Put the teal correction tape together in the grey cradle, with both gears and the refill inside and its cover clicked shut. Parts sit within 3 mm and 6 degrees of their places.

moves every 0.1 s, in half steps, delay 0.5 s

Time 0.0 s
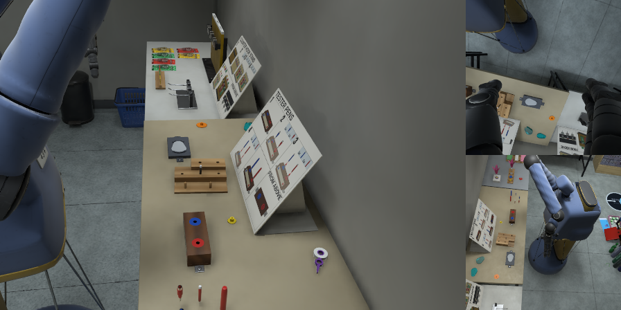C533 R399615550500600500463500593153t500408677i515590678m485590678e455500455

R498498499
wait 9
B500505500
B500516500
B500531500
B500544500
B500553500
B500556500
B500556500
B499549500
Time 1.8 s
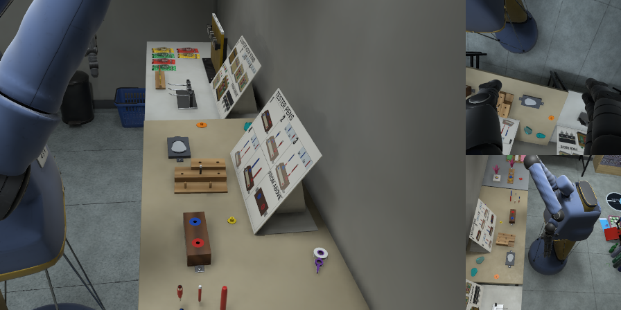C533 R398614552500600500463500593153t500408677i515590678m485590678e454500458

B499538501
B500524501
hold
hold
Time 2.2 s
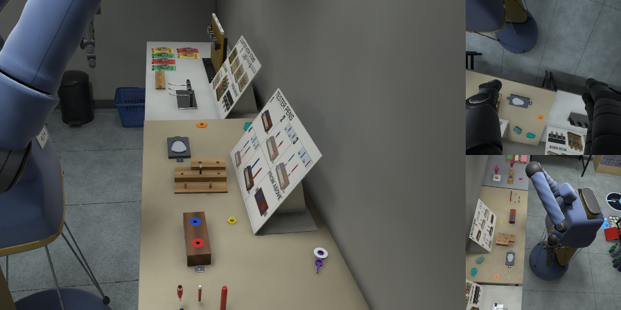C533 R390615573500600500463500593153t500408677i515590678m485590678e446500478

hold
hold
hold
hold
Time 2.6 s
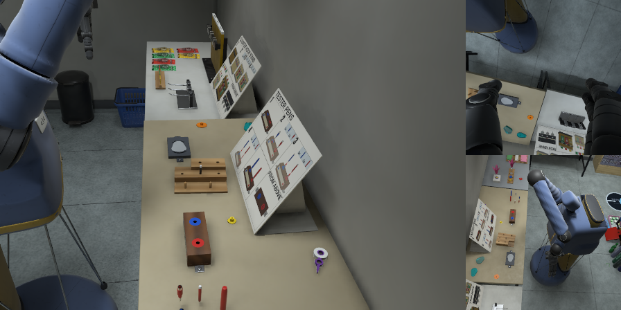C533 R383615589501600499463501593153t500408677i515590678m485590678e441500493

hold
hold
R505502499500498500500t500507500i500494500m500494500
R513506501502496501500t500512500i500488500m500488500
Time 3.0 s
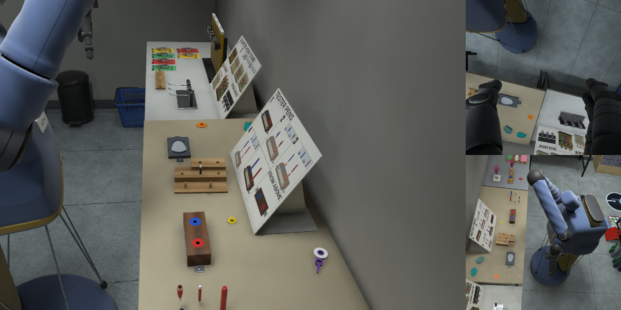C533 R384614588500600500463500593153t500408677i515590678m485590678e441500493

R527512502502494501500t500511500i500489500m500489500
R541518502500490500500t500509499i500490499m500490499
R558526505500486500500t500507499i500489499m500489499
R573534507500482500500t500506500i500489500m500489500e524510491
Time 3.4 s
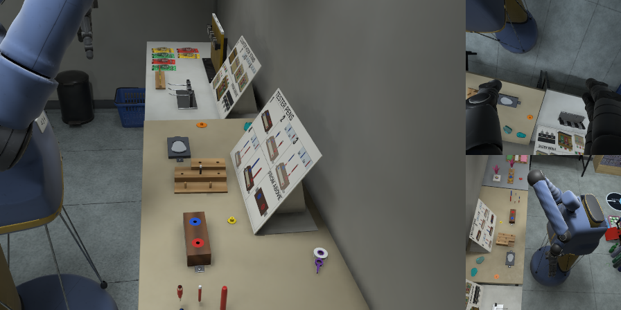C533 R384615588500600500463500593153t500408677i515590678m485590678e440500493

R585540507501478498500t500506500i500488500m500488500
R594542508501476498500t500507500i500488500m500488500
R598544508501476498500t500508500i500488500m500488500e533516492
R598544508501478498500t500508500i500488500m500488500e529516494
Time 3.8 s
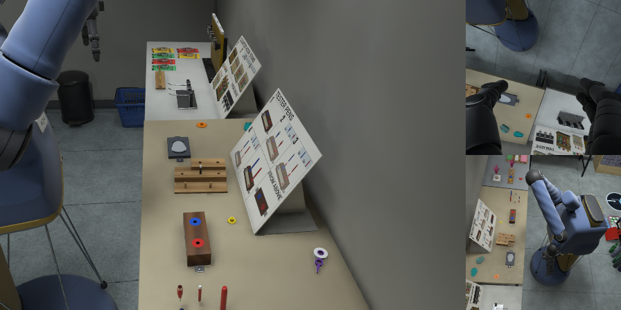C533 R390617589500600500459500591133t500422677i515577678m485577678e444502493

R597544510501478498500t500509500i500488499m500488499e527516498
R597544510501476498500t500509500i500488494m500488494e528518501
R597544510501476498500t500509500i500488488m500488488e527520502
R595544509501476498500t500509500i500494493m500494493e526522504
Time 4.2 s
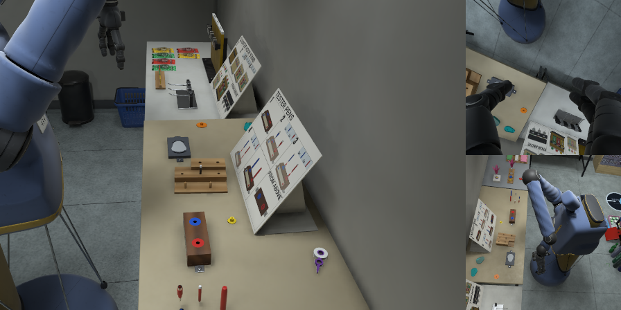C533 R408626591500600500445500583109t500430677i515562678m485562678e450504491

R596544507501476498500t500510499i500496493m500496493e523522505
R598542508501476498500t500512491e524524507
R597542510501478498500t500512487e523526512
R596544512501478498500t500509497i500496498m500496498e522528514
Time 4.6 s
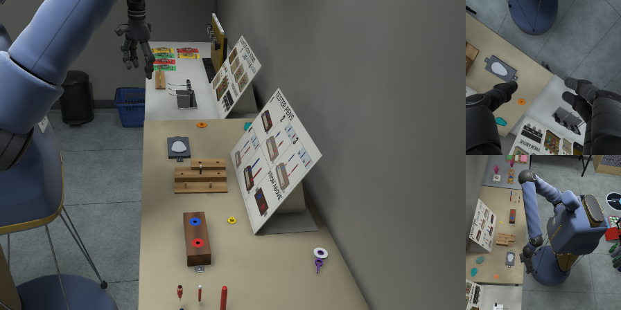C533 R429636593499600500431500572083t500441677i515546676m485546676e456508490

R597546510501476498500t500498502i500500499m500500499e521530515
R597544510501476498500t500500497i500501500m500501500e520532517
R597542510502476497500t500505497i500497500m500497500e536544515
R597544510502476497500t500500497i500501501m500501501e549558511
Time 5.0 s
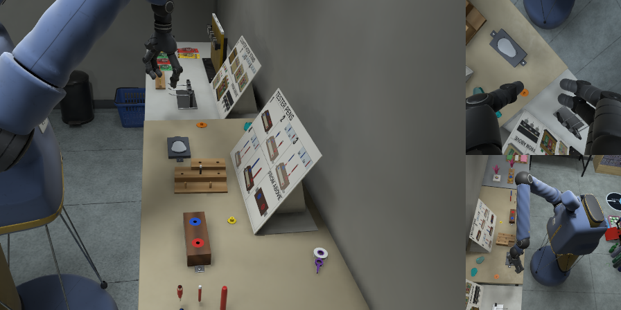C533 R451646596499600499419500559062t500454674i515538666m485538666e462513492

R598546508501478498500t500500497i500501500m500501500e556570511
R597544510501478498500e556576511
R594544511501476498500t500500498e551576512
R595544509502476497500e550580514
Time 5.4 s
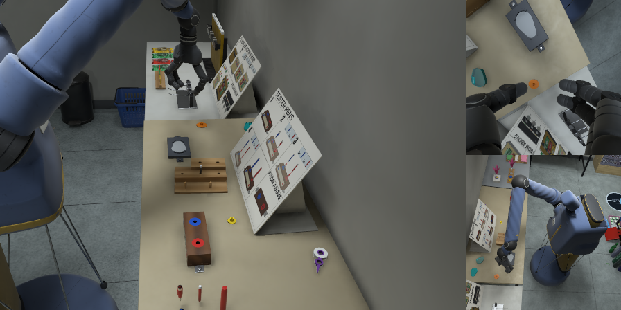C533 R472656598499600499410499544055t500459669i515537664m485537664e466519495

R597544510502476497500e550586514
R597542510501478498500e542588519
R591540509499480497500e530582523
R581534510500480496500e523576524
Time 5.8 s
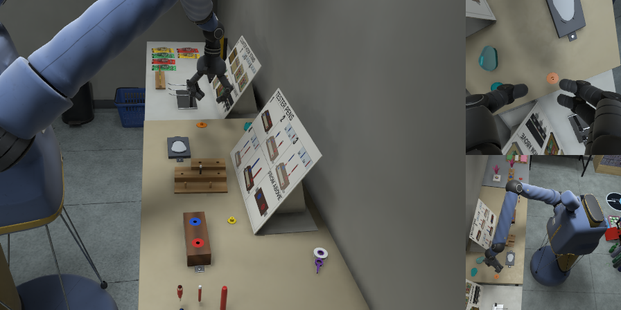C533 R494665601499600500404499527053t500461664i515537665m485537665e477532497

R567528508500482496500e517568522
R552524506501488498500e515564521
R535520505501492498500e510550518
R520518503
